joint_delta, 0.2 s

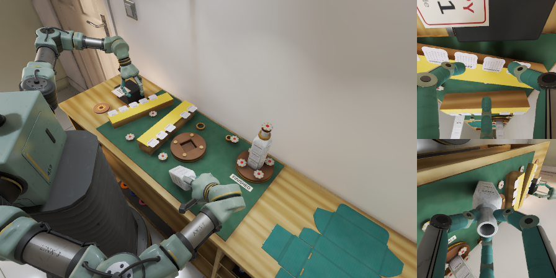R joints 89 34 -89 71 -75 96 92, 536 -96 194, -28 66 -69, 8 74 67, 23, tips 0 -19 145, 16 11 146, -17 11 146. L joints 74 103 -85 102 -93 80 39, 313 547 108, 20 -29 -94, 39 90 -19, 74, tips 0 45 147, 39 -22 147, -39 -22 147. Torso joints 324. Base. Camera 492 -510 898, 14 65 -75, 99 -16 4

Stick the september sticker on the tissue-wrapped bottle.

R499499500500500499499485t502519489i475486484m524488486 L514539484604451499344501t500500500i500499500m500500500 T501 B500500500
